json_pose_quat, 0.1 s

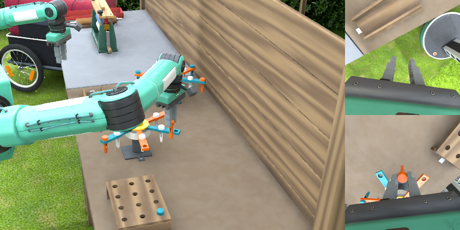R 634 -256 212, 1 1 -100, -86 -50 -1, 21. L 439 343 256, 1 -1 -100, -77 -64 0, 28. Base. Camera -44 -1518 1038, 42 77 -49, 88 -47 1
{"right": {"position": [0.634, -0.256, 0.212], "rotation": [0.004, -0.867, 0.498, -0.002], "gripper": 0.021}, "left": {"position": [0.439, 0.343, 0.256], "rotation": [0.001, 0.906, -0.423, 0.005], "gripper": 0.028}, "base": [0.000, 0.000, 0.000]}

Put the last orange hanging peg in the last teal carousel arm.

{"right": {"position": [0.673, -0.210, 0.212], "rotation": [0.005, -0.908, 0.420, -0.005], "gripper": 0.000}, "left": {"position": [0.438, 0.343, 0.256], "rotation": [0.002, 0.906, -0.423, 0.005]}}
